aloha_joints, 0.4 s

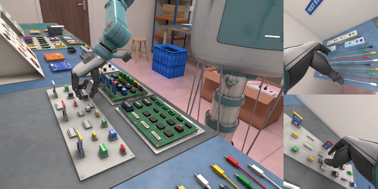R joints -1 65 -29 110 10 -64 88, 382 -449 63, 4 -3 -100, 78 -62 5, 8, tips 15 30 124, 16 63 125, 6 44 74. L joints 71 32 -64 114 42 -98 67, 491 113 307, 0 0 -100, -100 0 0, 96, tips 15 12 123, 21 -106 124, 4 -106 125. Torso joints 427. Base. Camera 801 -82 356, -82 -33 -47, -40 91 5
[1.241, 0.551, -1.114, 1.982, 0.733, -1.704, 1.164, 1.00, 0.015, 0.012, 0.123, 0.021, -0.106, 0.124, 0.004, -0.106, 0.125, -0.025, 1.128, -0.503, 1.923, 0.171, -1.109, 1.538, 0.09, 0.015, 0.030, 0.124, 0.016, 0.063, 0.125, 0.006, 0.044, 0.074, 0.427, 0.000, 0.000, 0.000]

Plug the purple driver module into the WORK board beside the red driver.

[1.241, 0.551, -1.114, 1.982, 0.733, -1.705, 1.164, 1.00, 0.015, 0.012, 0.123, 0.021, -0.106, 0.124, 0.004, -0.106, 0.125, -0.033, 1.054, -0.532, 1.823, 0.084, -1.025, 1.533, 0.09, 0.015, 0.030, 0.124, 0.016, 0.063, 0.125, 0.007, 0.044, 0.074, 0.427, 0.000, 0.000, 0.000]
